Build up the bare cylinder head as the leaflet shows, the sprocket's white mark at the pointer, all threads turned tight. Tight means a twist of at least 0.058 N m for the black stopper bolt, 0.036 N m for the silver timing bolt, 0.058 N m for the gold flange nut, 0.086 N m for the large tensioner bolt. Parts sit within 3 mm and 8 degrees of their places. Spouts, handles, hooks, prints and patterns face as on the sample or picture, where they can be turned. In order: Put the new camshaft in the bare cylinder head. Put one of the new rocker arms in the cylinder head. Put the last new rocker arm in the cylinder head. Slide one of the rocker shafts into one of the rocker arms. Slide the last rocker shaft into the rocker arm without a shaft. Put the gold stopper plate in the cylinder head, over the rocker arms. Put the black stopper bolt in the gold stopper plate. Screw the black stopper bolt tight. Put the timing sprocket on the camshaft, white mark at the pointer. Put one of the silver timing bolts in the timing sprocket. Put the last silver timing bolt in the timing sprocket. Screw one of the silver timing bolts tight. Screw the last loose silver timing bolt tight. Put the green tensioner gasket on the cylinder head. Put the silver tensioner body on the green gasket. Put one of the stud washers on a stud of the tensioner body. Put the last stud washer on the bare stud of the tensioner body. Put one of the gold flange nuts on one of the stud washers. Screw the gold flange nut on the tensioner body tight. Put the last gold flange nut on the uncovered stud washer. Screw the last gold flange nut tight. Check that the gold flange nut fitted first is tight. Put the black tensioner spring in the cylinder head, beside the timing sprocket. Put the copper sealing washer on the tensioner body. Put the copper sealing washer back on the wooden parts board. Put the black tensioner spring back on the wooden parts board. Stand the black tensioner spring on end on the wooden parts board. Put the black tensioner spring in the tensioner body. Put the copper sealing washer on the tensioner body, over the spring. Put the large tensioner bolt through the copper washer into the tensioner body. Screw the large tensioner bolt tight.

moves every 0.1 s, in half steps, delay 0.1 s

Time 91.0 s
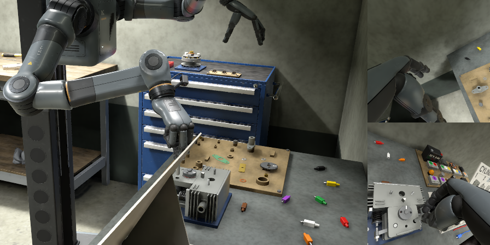C519 R503603474500600501553501415000t517539623i524554624m506555625r487542557e403578500 L555548595500600500400500509096t517513622i529394623m506393625r482393621e502528680

hold
R499502502
R500502503498500499500
R500504503
R500504500
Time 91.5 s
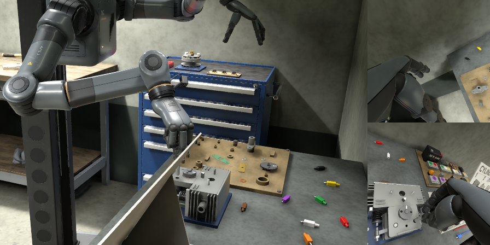C519 R504604475500600500553500415000t517539623i524554624m506555625r487542557e402578501 L555548595500600500400500509096t517513622i529394623m506393625r482393621e502528680

R500506500
R500506500
hold
R500502500
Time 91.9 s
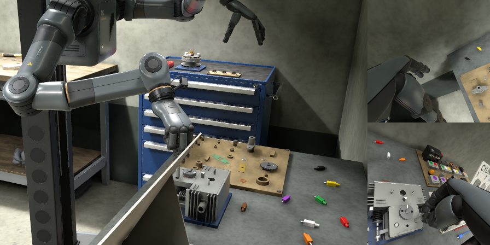C519 R504605475500600500553500415000t517539623i524554624m506555625r487542557e402579501 L555548595500600500400500509096t517513622i529394623m506393625r482393621e502528680

R498502499
hold
R500502500
R500502500
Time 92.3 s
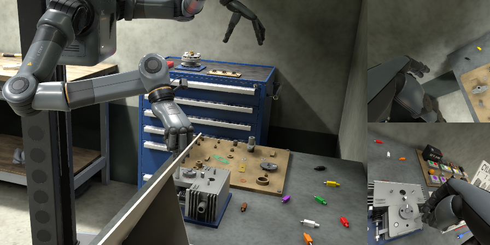C519 R503605474500600500553500415000t517539623i524554624m506555625r487542557e402579501 L555548595500600500400500509096t517513622i529394623m506393625r482393621e502528680

R500504500
hold
R499504502
R499504502
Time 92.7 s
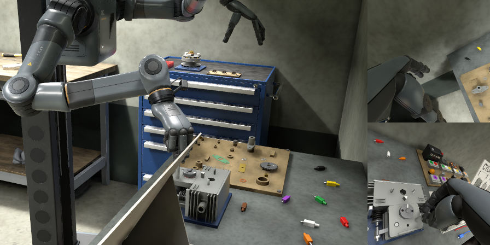C519 R503606474500600500553500415000t517539623i524554624m506555625r487542557e402579501 L555548595500600500400500509096t517513622i529394623m506393625r482393621e502528680

hold
hold
hold
R499504502
R499508502
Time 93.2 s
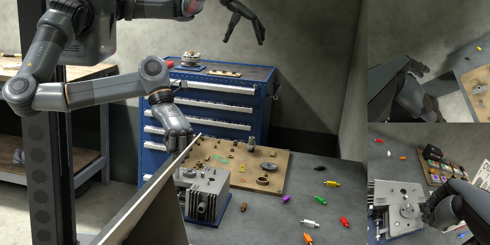C519 R503607474500600500553500415000t517539623i524554624m506555625r487542557e401579501 L555548595500600500400500509096t517513622i529394623m506393625r482393621e502528680

R499512502
R499514502
R500518500t502509497m500493497r500501499
R500522500
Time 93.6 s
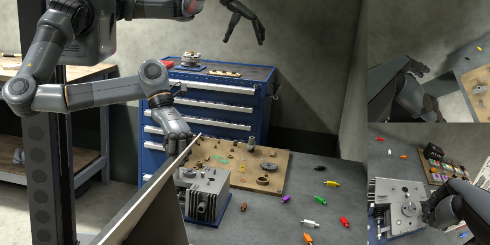C519 R503610475500600500553500415000t517539623i524554624m506555625r487542557e401580502 L555548595500600500400500509096t517513622i529394623m506393625r482393621e502528680

R499524502
R499526502m500495497
R500522500
R500516500
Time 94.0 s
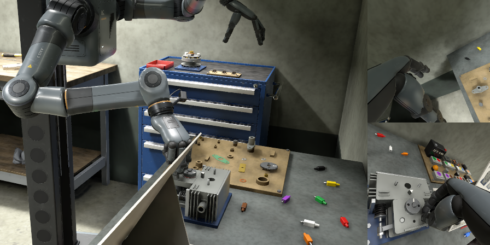C519 R503615475500600500553500415000t518539623i524554624m506555624r486543556e400581503 L555548595500600500400500509096t517513622i529394623m506393625r482393621e502528680

R499508502
hold
Rt500508497m500496498
Rt500506498i500497499m500497499
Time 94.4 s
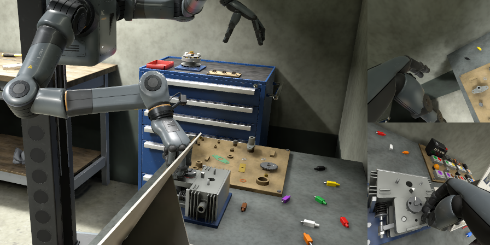C519 R503617475500600500553500415000t518539623i524554624m506555624r486543556e400581504 L555548595500600500400500509096t517513622i529394623m506393625r482393621e502528680

hold
Rt500503499i500499499m500499499r500499502
Rt499498500i500503500m500503500r500497506
Rt499494500i501506500m500505500r500499507
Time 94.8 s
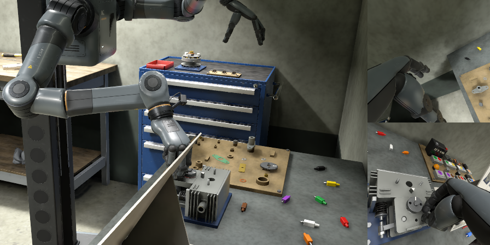C519 R503617475500600500553500415001t518538623i524555624m506556625r487542557e400581504 L555548595500600500400500509096t517513622i529394623m506393625r482393621e502528680

Rt499494500m500505500r500499508
Ri500504500
R500498500t500497501m500501500
R500492500t500497501
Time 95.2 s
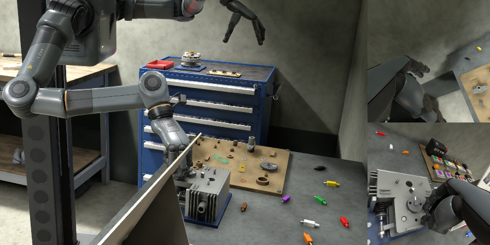C519 R503617475500600500553500415010t517534623i525561624m506561625r487540566e400581504 L555548595500600500400500509096t517513622i529394623m506393625r482393621e502528680

R500482500
R500472500i500499500
R500470500t500501500
R500480500t500501500
